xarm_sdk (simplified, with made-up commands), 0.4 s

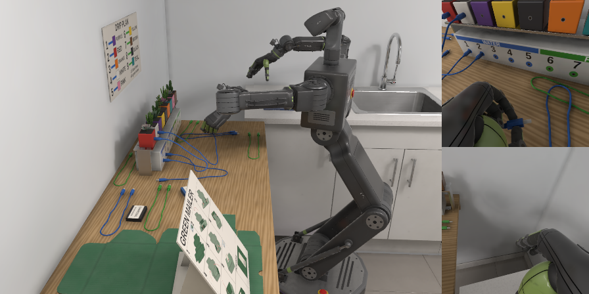R 430 -299 199, 11 41 -91, 96 -27 0, 96, tips 15 -12 123, 21 106 124, 4 106 125, -13 107 122, -28 104 102. L 510 143 47, 37 -25 -89, -43 -90 7, 2, tips 18 -34 106, 18 -57 107, 7 -45 63, -10 -41 57, -22 -41 51. Base. Camera -237 1729 764, 36 -84 -41, -92 -39 -1
right.set_servo_cartesian([429.8, -299.3, 198.9, -180.0, -25.2, 74.4])
right.set_gripper_position(850)
right.move_thumb(14.9, -12.1, 123.0)
right.move_index(21.1, 105.7, 124.2)
right.move_middle(4.0, 106.3, 125.3)
right.move_ring(-12.5, 106.7, 121.6)
right.move_little(-28.1, 104.4, 102.2)
left.set_servo_cartesian([509.8, 142.8, 47.5, 175.7, -26.3, -23.7])
left.set_gripper_position(17)
left.move_thumb(18.1, -34.1, 106.0)
left.move_index(18.5, -57.1, 107.5)
left.move_middle(6.7, -44.9, 62.6)
left.move_ring(-9.9, -41.3, 56.8)
left.move_little(-21.6, -41.3, 51.5)
base.move(0.0, 0.0, 0.0)

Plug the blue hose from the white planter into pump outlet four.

right.set_servo_cartesian([430.2, -299.6, 198.2, -180.0, -25.2, 74.4])
right.move_thumb(14.9, -12.0, 123.1)
right.move_index(21.1, 105.6, 124.2)
left.set_servo_cartesian([529.9, 223.4, 40.6, 169.4, -25.9, 2.4])
left.set_gripper_position(0)
left.move_thumb(18.1, -38.1, 104.0)
left.move_index(19.5, -52.3, 105.6)
left.move_middle(6.7, -45.1, 62.4)
left.move_ring(-10.1, -41.9, 56.1)
left.move_little(-21.5, -41.9, 50.7)
base.move(0.1, 0.1, 0.0)
